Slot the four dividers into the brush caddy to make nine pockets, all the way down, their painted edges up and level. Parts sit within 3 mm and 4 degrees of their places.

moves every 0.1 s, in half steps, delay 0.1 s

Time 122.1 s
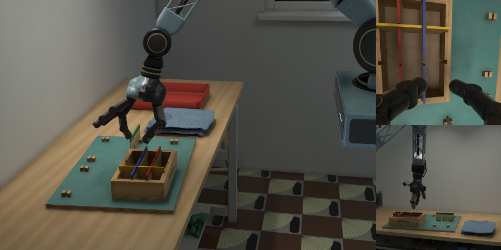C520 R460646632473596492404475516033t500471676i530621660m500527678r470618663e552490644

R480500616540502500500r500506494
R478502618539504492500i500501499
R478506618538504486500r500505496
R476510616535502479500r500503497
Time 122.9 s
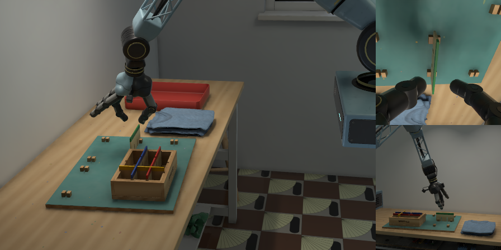C520 R453650674492594532401488510033t500470676i530625657m500527678r470622660e533500628

Rr500503497e487512496
R500500500
hold
R500504502t500501500m500499500
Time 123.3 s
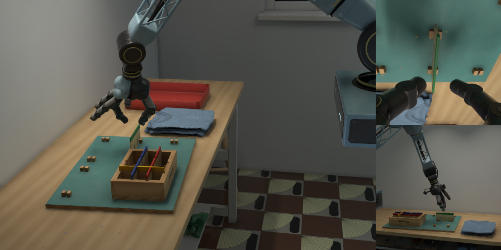C520 R453652675493594534401490509033t500470676i530625657m500527678r470624657e532501628

R501518504502498502500t500505500m500495500
R501534508
R501546508t500505500m500495500
R501548508t500505500m500495500
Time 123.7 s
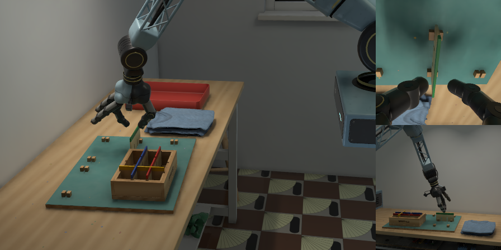C520 R453658677493593535401489509024t500475676i530625657m500523678r470625657e529505628

R500538502502500502500t500505500m500495500
R502528498t500505500m500495500
R502514498t500505500m500495500
Rt500504500m500495500
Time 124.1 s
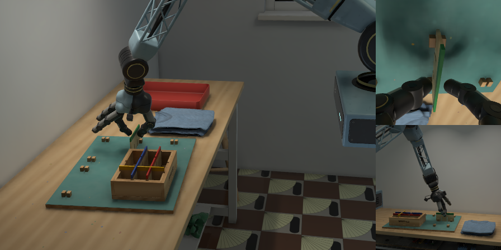C520 R453664677492593536401488508013t500480676i530625657m500517678r470625657e526509626

Rt500504500m500495500
Rt500504500m500495500
Rt500504500m500495500
Rt500504500m500495500
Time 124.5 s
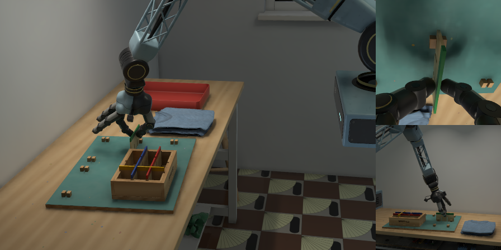C520 R453664677492593536401488508003t500485676i530625657m500511678r470625657e526509626

Rt500504500m500495500
Rt500503499i500499501m500495498r500499501
Rt500510495i500494505m500484491r500494505
Rt500516492i500493506m500474485r500493506
Rt500518491i500492506m500472484r500492506
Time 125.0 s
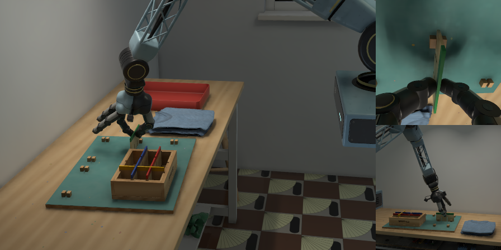C520 R453664677492593536401488508000t500487675i530622660m500509678r470621660e526509626

Rt500518491i500492506m500472484r500492506
R500496500i500492506r500492506
R500474500i500492505r500492505
R500446498500498500500i500492505r500492505
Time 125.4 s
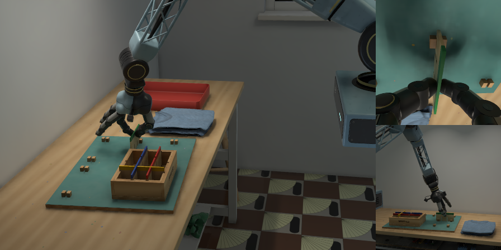C520 R453663677492593536401488508000t500487675i530612667m500508677r470612667e526507626

R502416488500490500500i500492505r500492505
R508402471500478500500i500492505r500492505e559426500
R517414447500462498500i500492505r500492505
R524436428500446498500
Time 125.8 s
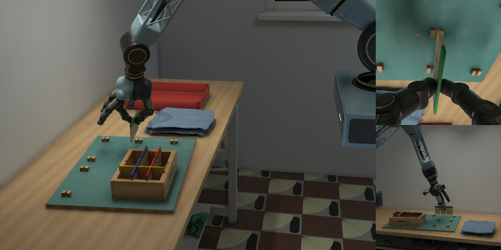C520 R454646673488593535401488498000t500487675i530602673m500508677r470602673e537493625

R524464416498438498500
R526482412498436500500
R526494413500436500500
R526498413500434498500
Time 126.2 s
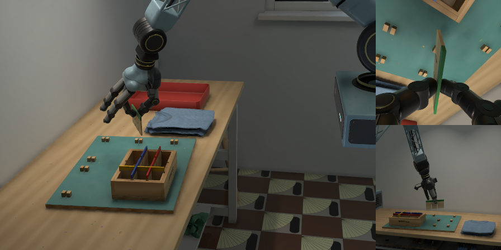C520 R459639656475593527411489455000t500487675i530598675m500508677r470598675e546482622

R524500414498434498500
R525502418498436500500
R524502416498436500500
R524504412498436498500
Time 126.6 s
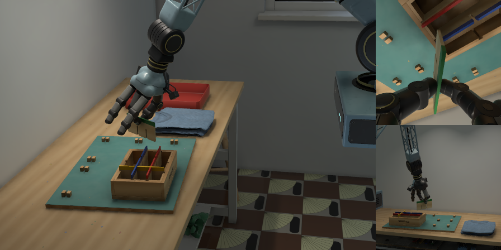C520 R464639638466593513441490420000t500487675i530598675m500508677r470598676e553479625

R523506418498438498500
R522510426498442500500
R516516439498454500500
R510520458498468500500
